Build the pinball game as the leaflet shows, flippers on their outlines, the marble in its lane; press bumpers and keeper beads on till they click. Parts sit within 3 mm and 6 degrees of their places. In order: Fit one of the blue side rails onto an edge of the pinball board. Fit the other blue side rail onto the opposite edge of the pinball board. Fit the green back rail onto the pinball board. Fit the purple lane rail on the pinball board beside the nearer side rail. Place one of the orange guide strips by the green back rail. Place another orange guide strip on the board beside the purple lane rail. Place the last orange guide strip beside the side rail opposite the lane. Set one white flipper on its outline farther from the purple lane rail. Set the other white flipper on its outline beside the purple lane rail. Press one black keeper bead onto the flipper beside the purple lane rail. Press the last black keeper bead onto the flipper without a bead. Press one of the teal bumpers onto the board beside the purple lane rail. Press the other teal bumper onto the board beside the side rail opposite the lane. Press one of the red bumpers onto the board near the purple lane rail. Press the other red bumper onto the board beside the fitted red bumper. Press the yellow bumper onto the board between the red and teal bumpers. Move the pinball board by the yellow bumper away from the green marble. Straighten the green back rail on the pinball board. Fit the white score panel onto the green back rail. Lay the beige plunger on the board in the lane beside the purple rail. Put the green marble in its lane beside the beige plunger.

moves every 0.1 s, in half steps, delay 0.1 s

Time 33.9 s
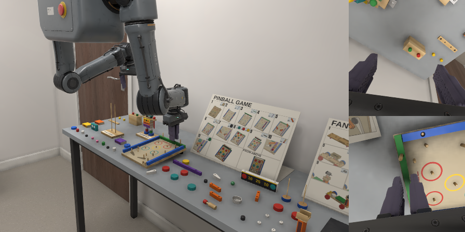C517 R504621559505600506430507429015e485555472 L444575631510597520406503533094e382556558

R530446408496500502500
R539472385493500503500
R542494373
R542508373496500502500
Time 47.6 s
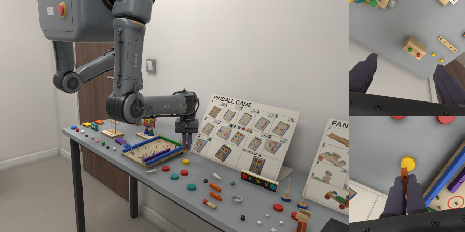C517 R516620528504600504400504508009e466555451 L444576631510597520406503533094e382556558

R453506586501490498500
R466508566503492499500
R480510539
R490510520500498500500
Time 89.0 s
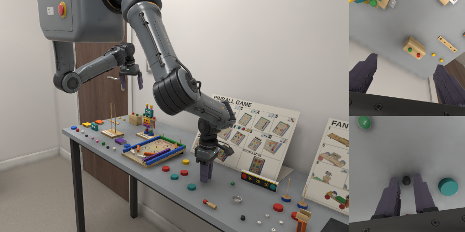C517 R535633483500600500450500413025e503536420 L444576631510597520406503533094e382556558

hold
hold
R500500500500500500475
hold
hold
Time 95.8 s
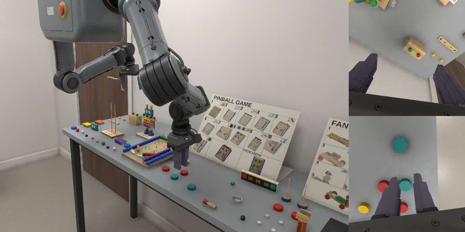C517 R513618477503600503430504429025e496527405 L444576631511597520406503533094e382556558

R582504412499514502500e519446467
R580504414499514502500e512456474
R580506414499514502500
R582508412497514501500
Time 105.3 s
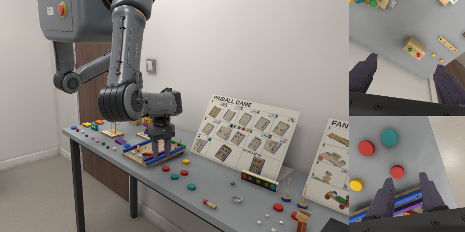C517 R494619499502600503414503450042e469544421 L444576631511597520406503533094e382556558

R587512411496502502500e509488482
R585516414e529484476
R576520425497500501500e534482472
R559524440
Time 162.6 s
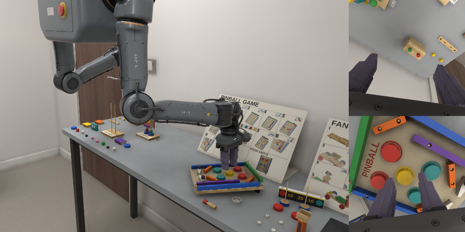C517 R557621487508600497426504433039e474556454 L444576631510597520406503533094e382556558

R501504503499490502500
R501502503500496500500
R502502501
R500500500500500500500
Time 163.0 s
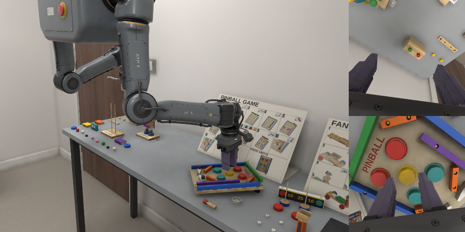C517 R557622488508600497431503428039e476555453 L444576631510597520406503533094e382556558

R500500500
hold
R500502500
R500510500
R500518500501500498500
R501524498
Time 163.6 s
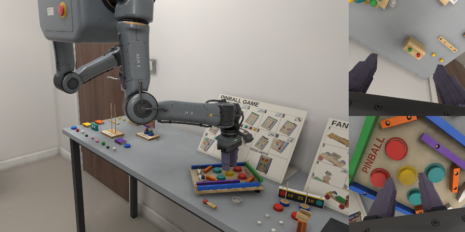C517 R557623488508600497431503428039e476555452 L444576631510597520406503533094e382556558

R501524498
R501518498
R501512498
hold
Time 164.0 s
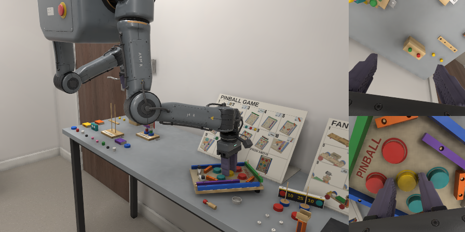C517 R557628488508600497431504427039e479555449 L444576631510597520406503533094e382556558

hold
R499500502500500500461
hold
R500500500
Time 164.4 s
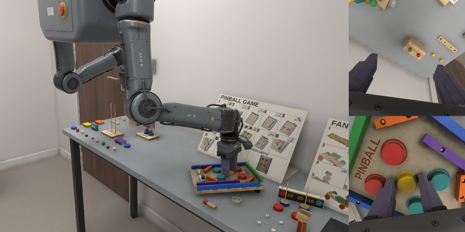C517 R558628488508600497431504428039e479554448 L444576631510597520406503533094e382556558

hold
hold
hold
hold
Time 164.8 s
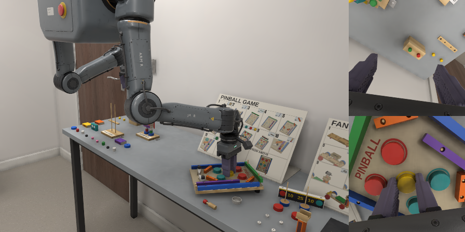C517 R557628488508600497431504428030e479554448 L444576631510597520406503533094e382556558

hold
R500498500
R500496500
R500492500
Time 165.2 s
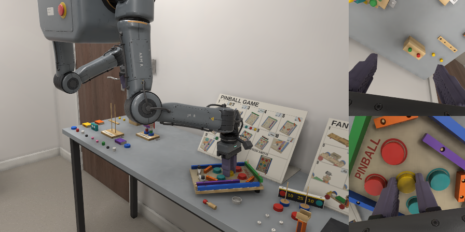C517 R557628488508600497431504427030e479554448 L444576631510597520406503533094e382556558

R502488501
R503486499
R503482499502500501500
R500478500
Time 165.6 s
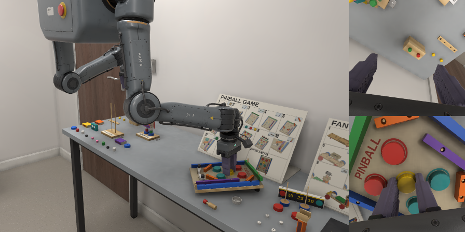C517 R557627488508600497431504428030e478555449 L444576631510597520406503533094e382556558

R498478499502500501500
R498480499
R499482497502500501500
R499484497
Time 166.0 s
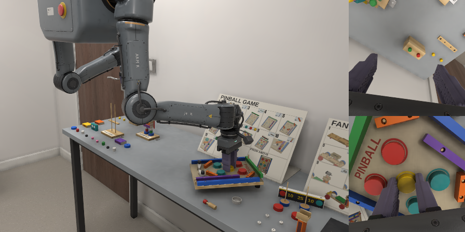C517 R557623488508600499431505428030e475555453 L444576631510597520406503533094e382556558

R499488497
R498492499
R500496500
hold
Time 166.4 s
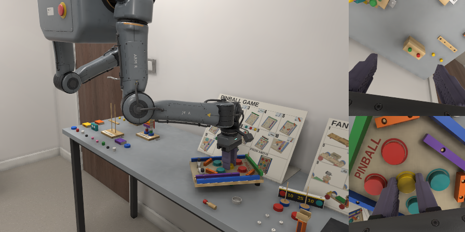C517 R557620487508600500431505428030e474556455 L444576631510597520406503533094e382556558

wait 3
R497498501
R492496505
R483496508
R475498513499498502500
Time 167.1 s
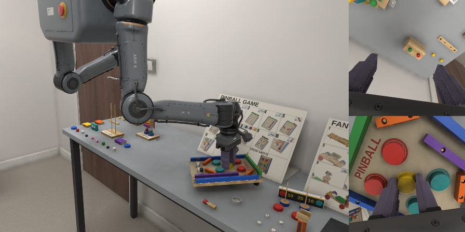C517 R555620488508600500431505428030e473556455 L444576631510597520406503533094e382556558

R466498516499494502500
R459498519499492502500
R453498525502490501500
R449498532502486501500
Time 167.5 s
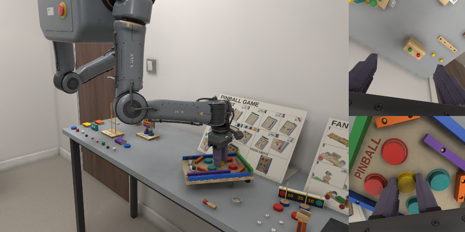C517 R547620492507600500435505424030e469556454 L444576631510597520406503533094e382556558

R444498536499482502500
R442498539499482502500
R439498544500480500500
R437498550500478500500
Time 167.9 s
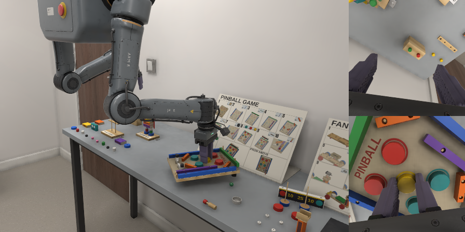C517 R535620500507600501445505416030e463555449 L444576631510597520406503533094e382556558

R439498556499476502500
R438498560499474502500
R439498563500474500500
R436498564500476500500
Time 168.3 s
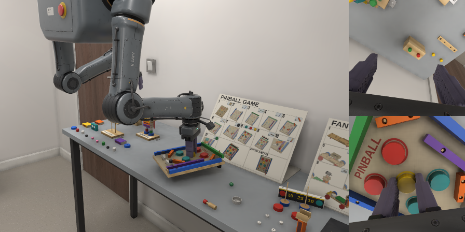C517 R520620513507600502462505407030e465554444 L444576631510597520406503533094e382556558

R437498562499476502500
R439498563499476502500
R440502561500478500500e525504513
R442504558500480500500
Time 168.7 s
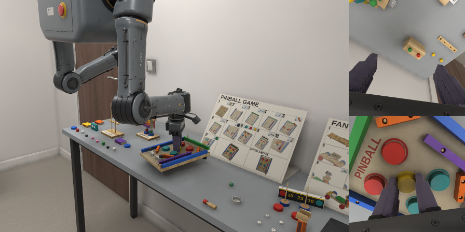C517 R506621527506600503480504402030e471554445 L444576631510597520406503533094e382556558

R445504553502482501500
R450506553502484501500
R454508547500488500500
R456508543500490500500
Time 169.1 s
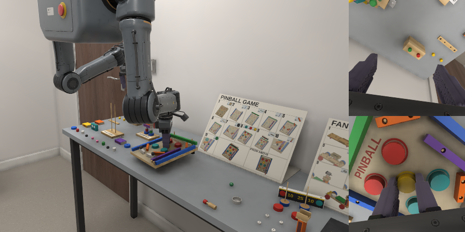C517 R495623539506600505493505400030e478555450 L444576631510597520406503533094e382556558

R462508538499494502500
R468506532499496502500
R474504526
R480504520
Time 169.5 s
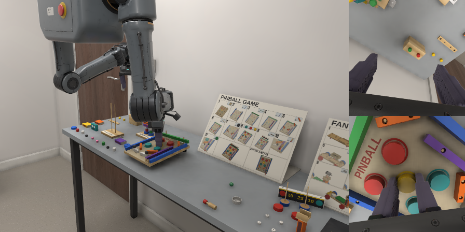C517 R486625547505600505498505400030e481555457 L444576631510597520406503533094e382556558

R486502515
R492500509
hold
R500498500
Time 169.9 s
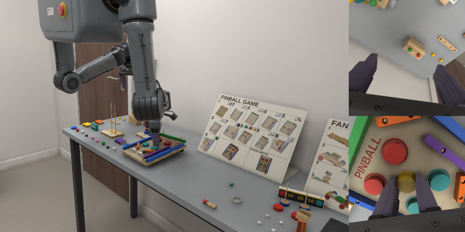C517 R484626550505600505498505400030e482556460 L444576631510597520406503533094e382556558

R500498500
hold
R500498500498500499500
hold
hold
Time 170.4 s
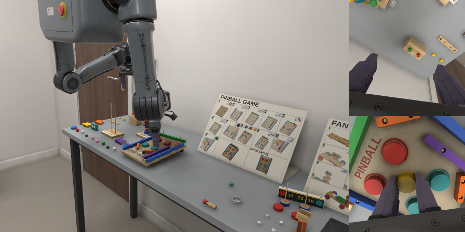C517 R484626550506600504498504400030e482555460 L444576631510597520406503533094e382556558

hold
R500500500
R500506500
R500508500
R502506501
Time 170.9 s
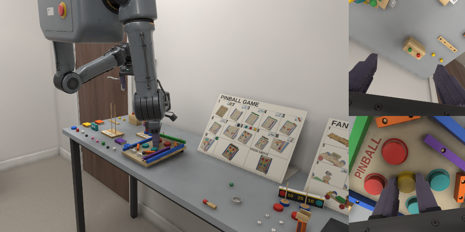C517 R484627550506600504498504400030e483555461 L444576631510597520406503533094e382556558

R500504500
R500504500
R500502500
R500502500
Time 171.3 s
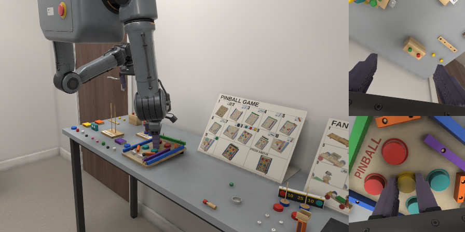C517 R484629550506600504498504400030e484555461 L444576631510597520406503533094e382556558

hold
hold
R500498500
hold
hold
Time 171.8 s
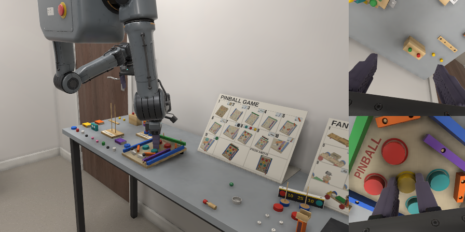C517 R484629550505600503498504400030e484555461 L444576631510597520406503533094e382556558

hold
R500498500500500500500
hold
hold
hold
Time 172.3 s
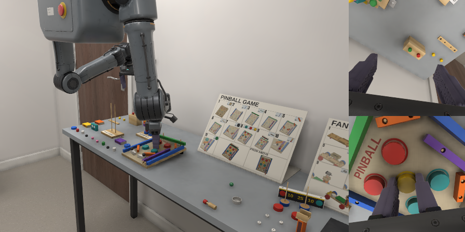C517 R484629550505600503498503400030e483555462 L444576631510597520406503533094e382556558

hold
R500500500500500500510
R500500500500500500507
hold
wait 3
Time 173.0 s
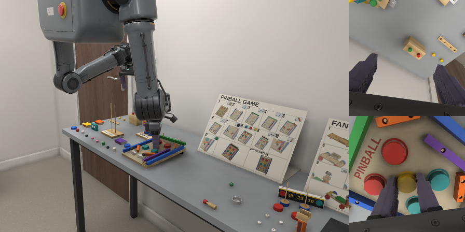C517 R484629550505600503498503400037e483555462 L444576631510597520406503533094e382556558

R500492500503500499500
R498478499
R508458503501512498500
R526438514500534500500
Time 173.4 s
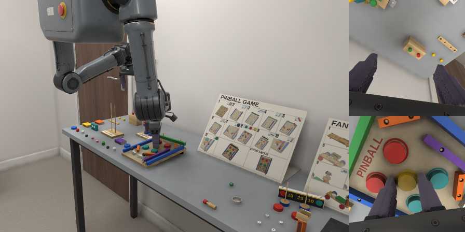C517 R484627549506600504498504400037e483555460 L444576631510597520406503533094e382556558

R548440525500556500500
R562462532499570497500
R567482533500572496500
R558496527502562497500
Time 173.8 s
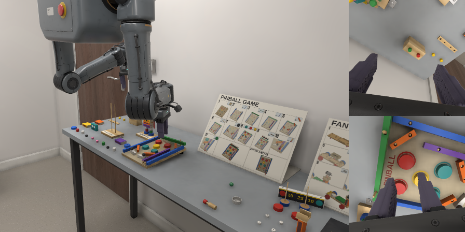C517 R493615554508600502460505409037e478556465 L444576631510597520406503533094e382556558

R542506519502544497500
R524510510499526497500
R511508505498512499500
R505506503501506498500
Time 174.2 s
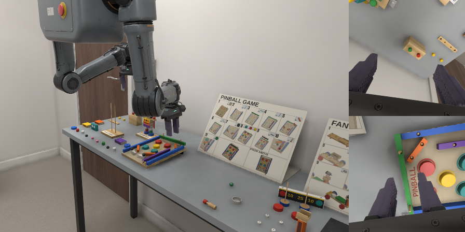C517 R503616559510600499431506428037e481555471 L444576631510597520406503533094e382556558

R503504502
hold
hold
hold
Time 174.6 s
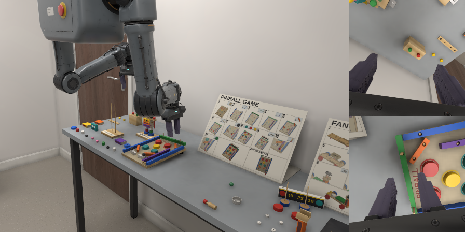C517 R504617559511599499429507430037e482555471 L444576631510597520406503533094e382556558

R500512500502500501484
R500524500
R503530499500498500500
R503530502
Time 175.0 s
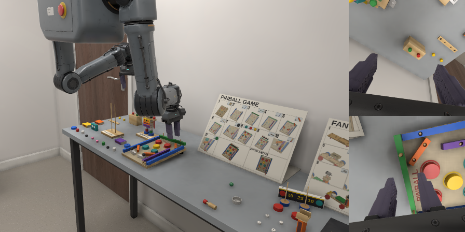C517 R504620559510599500429507430037e483555471 L444576631510597520406503533094e382556558

R502524501
R500514500
R500506500
hold
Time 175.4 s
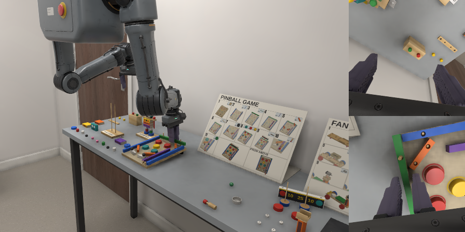C517 R504625559510599500429507430021e484555472 L444576631510597520406503533094e382556558

hold
R500500500500500500479
hold
hold
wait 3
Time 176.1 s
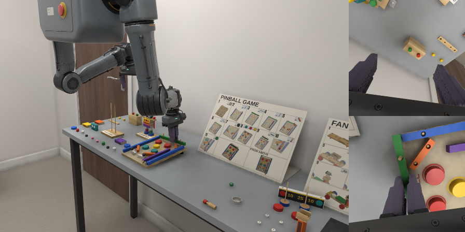C517 R504625559510599500429507430009e484555472 L444576631510597520406503533094e382556558

hold
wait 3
R500500500501500503500
R500502500504500505500
R500504500506500506500
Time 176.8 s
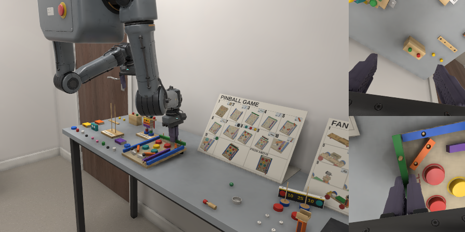C517 R504625560509600501429507430009e484555472 L444576631510597520406503533094e382556558

R500504500507498507500
R502506501
R500506500502500501500
R501506503
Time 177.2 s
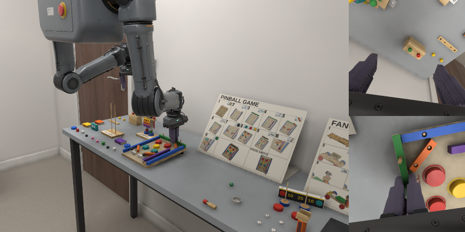C517 R504626559505600505429507430009e481555471 L444576631510597520406503533094e382556558

R500506500
hold
hold
hold
R500500500500500500510
